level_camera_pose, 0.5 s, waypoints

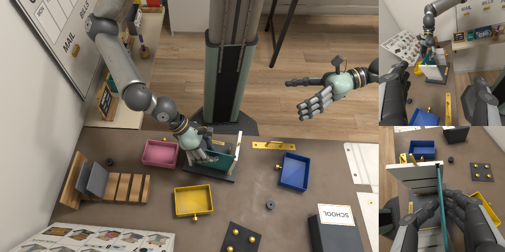R 45 737 324, 59 77 -26, -31 -8 -95, 7, tips 0 -14 145, 23 12 147, 0 11 147, -23 10 147. L 308 599 452, -92 38 -8, 4 30 95, 126, tips 0 76 145, 23 -74 147, 0 -74 147, -23 -74 147. Base. Camera 1661, -3 86 51, 100 3 0
R511684331559577474469492405007t500500500i500500500m500500500r500500500 L577650363408538492504530595126t500500500i500500500m500500500r500500500 B500500500

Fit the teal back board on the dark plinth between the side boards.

R511684331558577475469492405023t500493499i500507500m500509499r500509500
